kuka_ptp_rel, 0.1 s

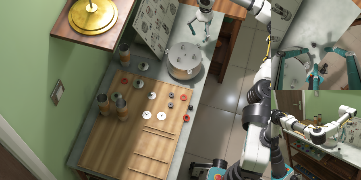R joints 106 99 -87 92 -92 104 -11, 367 -604 131, -1 0 -100, -100 -6 1, 62, tips 0 -34 199, 34 19 200, -33 19 200. Torso joints 281. Base. Camera 287 607 1747, 17 -44 -88, -96 -29 -4

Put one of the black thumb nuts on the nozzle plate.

PTP_REL {A1 -1.45, A2 -0.20, A3 -1.12, A4 -0.37, A5 0.43, A6 -2.31, A7 -4.26}
GRIP(43.0)
SET_thumb({thumb_x 0.0, thumb_y -2.9, thumb_z 0.0})
SET_index({index_x -3.3, index_y -1.9, index_z 0.0})
SET_middle({middle_x 3.4, middle_y -1.9, middle_z 0.0})
